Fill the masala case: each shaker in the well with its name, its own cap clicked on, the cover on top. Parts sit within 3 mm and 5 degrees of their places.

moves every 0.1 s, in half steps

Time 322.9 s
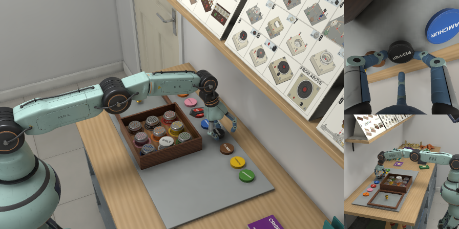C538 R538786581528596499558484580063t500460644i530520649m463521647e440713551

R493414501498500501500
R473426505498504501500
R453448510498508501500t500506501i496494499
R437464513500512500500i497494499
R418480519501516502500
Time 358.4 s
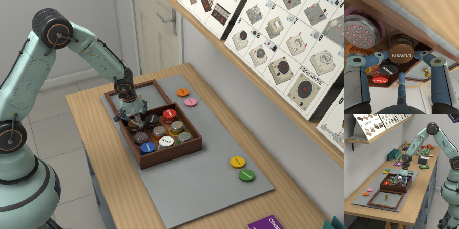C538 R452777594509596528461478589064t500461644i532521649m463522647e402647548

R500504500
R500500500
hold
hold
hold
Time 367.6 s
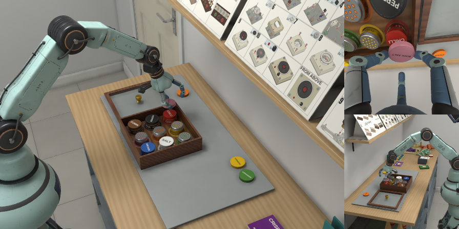C538 R486765608534594510525481595064t500461645i531521650m463522647e409658559

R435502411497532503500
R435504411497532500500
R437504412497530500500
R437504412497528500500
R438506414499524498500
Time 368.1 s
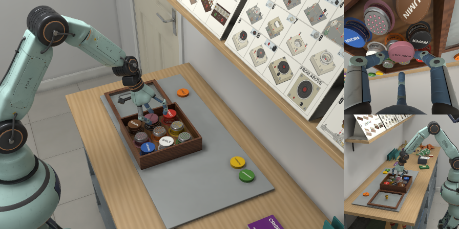C538 R470765586536593501548481586063t500461645i531521650m463522647e398645548

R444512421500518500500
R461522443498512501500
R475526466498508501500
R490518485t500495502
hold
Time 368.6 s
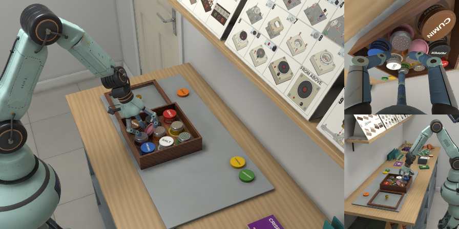C538 R461770573536593497557481580055t500464645i525513648m463522647e395641544

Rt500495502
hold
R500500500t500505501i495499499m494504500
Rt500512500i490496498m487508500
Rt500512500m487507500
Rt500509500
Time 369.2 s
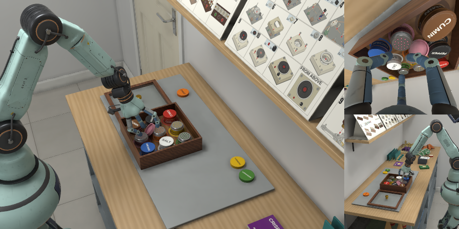C538 R461770573536593497557481580054t500469647i519511647m455527647e395641544

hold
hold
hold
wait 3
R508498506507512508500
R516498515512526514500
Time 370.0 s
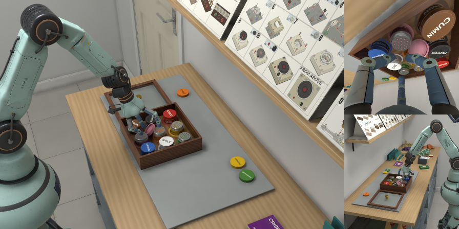C538 R461770573534594497560481578051t500475647i515509647m449529647e396642544

R519498518513530518500
R514500517513530518500
R512500514511532519500
R512500511511532519500
R513500512509530519500
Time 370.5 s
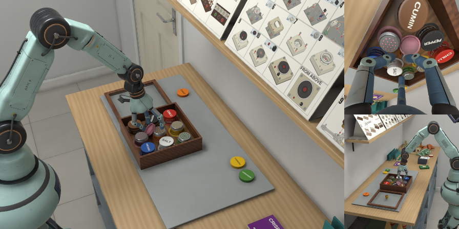C538 R465770577517599501583486554051t500476647i515509647m449529647e402645545

R514500509509530519500
R512502511507532520500
R511502509506532519500
R511502509503532519500
R512502511503532519500
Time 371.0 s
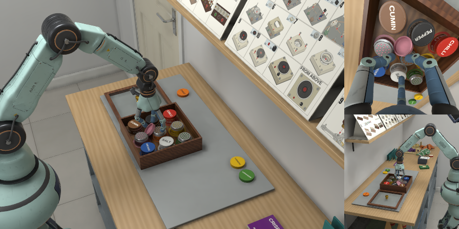C538 R468770580499600504597500526051t500476647i515509647m449529647e409651546

R512504511501532520500
R512504508501532520500
R512504508500530521500
R512504511499530520500
R512506511497532521500
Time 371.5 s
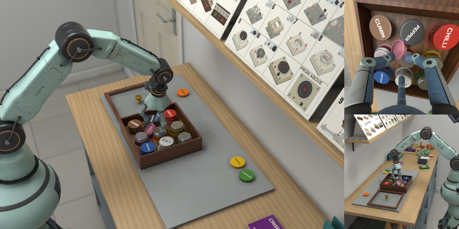C538 R470771583483598507599517500051t500476647i515509647m449529647e417659547

R512506511497532521500
R514506509496530520500
R513508512494530521500
R516510515493530522500
R516510515493526519500
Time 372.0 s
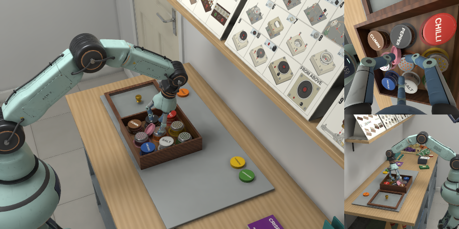C538 R474773586465593510587537467051t500476647i515509647m449529647e426671549

R511506509496516511500
hold
hold
R499502498500500500500
R500502500
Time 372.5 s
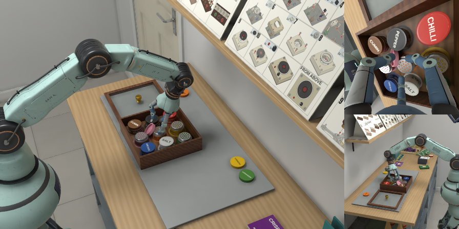C538 R475773588461591512583540461051t500476647i515509647m449529647e428675550

hold
hold
hold
R492506497499500498500
R483514493
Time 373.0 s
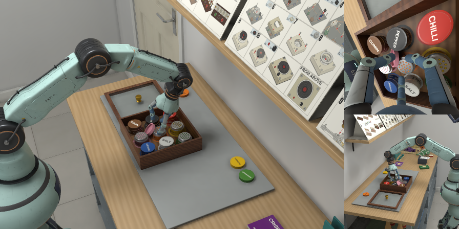C538 R473775587461591511583540460051t500476647i515509647m449529647e428675550

R480516496499500498500
R482516500
R486516502
R487516501
R489516499
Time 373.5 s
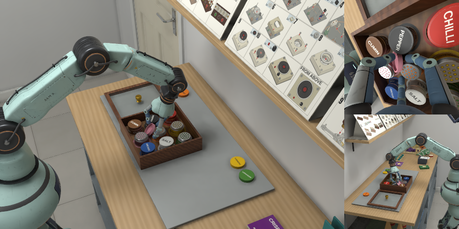C538 R469779587462592511583539460051t500476647i515509647m449529647e427673550

R490512501
R492508499
R493506498
hold
R500502500
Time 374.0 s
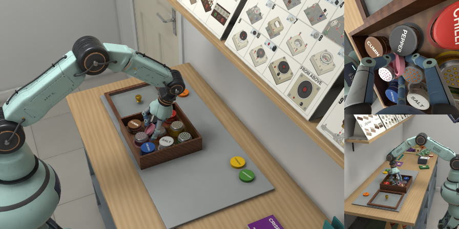C538 R468781587462592511583539460051t500476647i515509647m449529647e426673550

hold
hold
Rt500509500i494497501
Rt500508501
Rt500509500i494497500
Rt500512498i495497499
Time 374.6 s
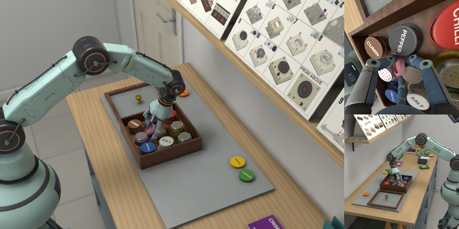C538 R468781587462592511583539460042t500484647i510506648m449529647e426673550

Rt500512497
Rt500509498
Rt500512496i497496499
Rt500514494i495493498
Rt500515492i494490496
